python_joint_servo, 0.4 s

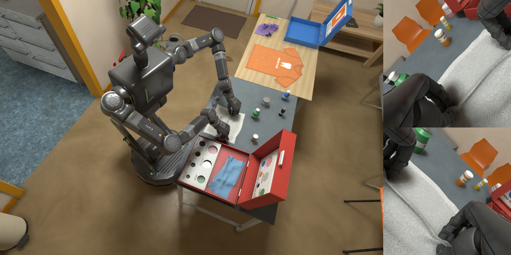R joints 65 -8 -96 78 -153 68 -108, 419 202 778, 1 1 -100, 90 44 1, 7, tips 15 29 124, 21 49 125, 4 52 126, -12 47 122, -28 90 109. L joints 34 82 -68 118 26 -37 64, 382 374 778, 2 0 -100, -100 4 -2, 2, tips 15 -38 125, 21 -58 126, 4 -53 126, -13 -49 121, -27 -51 110. Torso joints 291. Base. Camera 657 -475 1949, -30 43 -85, 78 62 3
right.servo_j([1.126, -0.135, -1.671, 1.363, -2.667, 1.187, -1.879])
right.gripper.move(0.007)
right.move_thumb(0.015, 0.029, 0.124)
right.move_index(0.021, 0.049, 0.125)
right.move_middle(0.004, 0.052, 0.126)
right.move_ring(-0.012, 0.047, 0.122)
right.move_little(-0.028, 0.090, 0.109)
left.servo_j([0.594, 1.437, -1.187, 2.052, 0.459, -0.650, 1.117])
left.gripper.move(0.002)
left.move_thumb(0.015, -0.038, 0.125)
left.move_index(0.021, -0.058, 0.126)
left.move_middle(0.004, -0.053, 0.126)
left.move_ring(-0.013, -0.049, 0.121)
left.move_little(-0.027, -0.051, 0.110)
torso.move(0.291)
base.move(0.000, 0.000, 0.000)

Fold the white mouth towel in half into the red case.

right.servo_j([1.161, -0.130, -1.650, 1.405, -2.635, 1.229, -1.882])
right.gripper.move(0.001)
right.move_thumb(0.016, 0.040, 0.121)
right.move_index(0.020, 0.043, 0.123)
right.move_middle(0.004, 0.048, 0.123)
right.move_little(-0.027, 0.091, 0.109)
left.servo_j([0.623, 1.473, -1.167, 2.098, 0.526, -0.682, 1.080])
left.gripper.move(0.000)
left.move_thumb(0.016, -0.049, 0.121)
left.move_index(0.021, -0.053, 0.124)
left.move_middle(0.004, -0.048, 0.124)
